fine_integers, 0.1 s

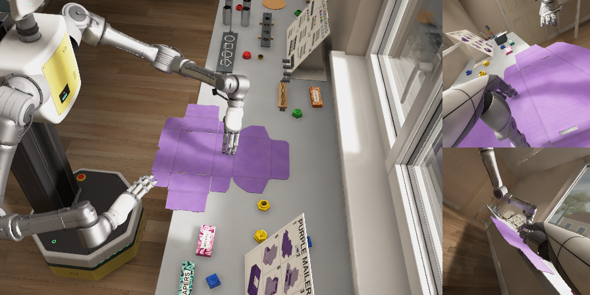R 413 -283 790, 27 52 -81, 38 71 59, 39, tips 30 105 101, 29 153 107, 5 166 110, -19 156 106. L 699 55 807, -14 0 -99, -12 99 2, 104, tips 9 10 133, 25 -108 136, 6 -113 135, -11 -113 131. Base. Camera 785 -1111 2056, -6 67 -74, 99 11 2
41278,-28350,79016,6873,27719,9030,3868,3041,10453,10125,2852,15310,10730,462,16572,10971,-1933,15630,10552,69854,5485,80677,1891,-29962,-126,10370,875,1009,13302,2453,-10794,13618,645,-11279,13498,-1136,-11326,13128,0,0,0

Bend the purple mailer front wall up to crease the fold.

41501,-28671,73804,6793,27765,9058,3907,3067,10490,10125,2863,15493,10495,452,16574,10967,-1922,15626,10578,69762,5407,79708,2138,-29943,-124,10370,876,995,13308,2489,-11244,13485,645,-11281,13493,-1137,-11327,13128,-2,-4,0
